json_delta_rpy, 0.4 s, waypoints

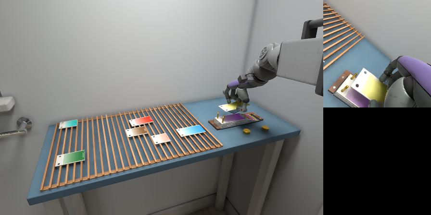R 711 -243 69, 0 0 -100, 100 0 0, 19, tips 17 21 105, 17 75 105, 6 35 82, -8 31 75, -18 32 67. Base. Camera 192 208 396, 84 -29 -45, -33 -94 -1

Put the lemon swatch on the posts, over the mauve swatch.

{"arm": {"position": {"x": -1.3, "y": 8.1, "z": -10.2}, "rotation": {"roll": 1.7, "pitch": 0.3, "yaw": 0.5}, "grip": 0.18, "thumb": {"thumb_x": 0.0, "thumb_y": 1.7, "thumb_z": -0.9}, "index": {"index_x": 0.0, "index_y": -0.9, "index_z": -0.4}, "middle": {"middle_x": 0.0, "middle_y": 0.0, "middle_z": -0.1}, "ring": {"ring_x": -0.2, "ring_y": -0.1, "ring_z": -0.1}, "little": {"little_x": 0.4, "little_y": -0.1, "little_z": 0.8}}, "base": {"forward": 0.2, "left": 0.0, "turn_left": 0.0}}
